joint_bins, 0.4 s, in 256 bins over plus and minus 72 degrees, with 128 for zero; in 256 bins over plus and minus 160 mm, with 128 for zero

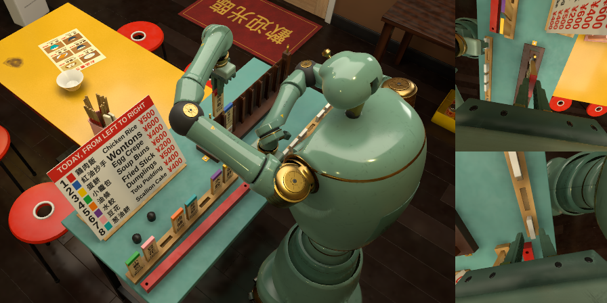R joints 86 -6 -98 108 -138 107 -19, 281 91 875, 0 0 -100, -98 -17 0, 31. L joints 122 25 -96 87 149 -117 21, 509 111 1115, 0 0 -100, 99 17 1, 11. Torso joints 297. Base. Camera -263 747 2119, 45 -39 -80, -66 -75 1

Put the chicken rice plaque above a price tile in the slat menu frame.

125 128 125 126 126 126 130 71 119 130 127 134 115 136 127 0 128 128 128 128
